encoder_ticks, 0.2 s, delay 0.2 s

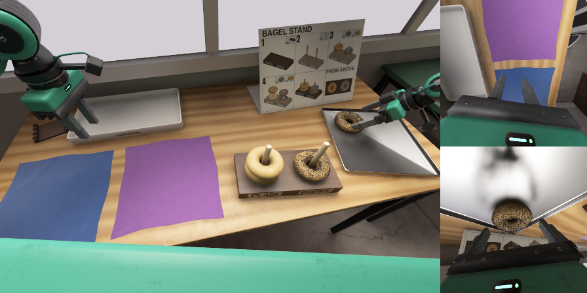R joints 77 72 -84 84 -69 59 -48, 643 -483 63, 34 42 -84, -79 62 0, 110. L joints 77 69 -55 128 101 -110 -31, 421 328 214, -1 -1 -100, -100 1 1, 38. Torso joints 556. Base. Camera 128 3 539, 60 3 -80, 4 -100 0
2922,2872,1091,3004,1258,2718,1498,110,2920,2833,1421,3505,3198,794,1699,38,556,0,0,2048

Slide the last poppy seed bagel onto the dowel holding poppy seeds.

2893,2840,1086,2976,1256,2685,1486,110,2920,2833,1421,3505,3198,794,1699,38,556,0,0,2048
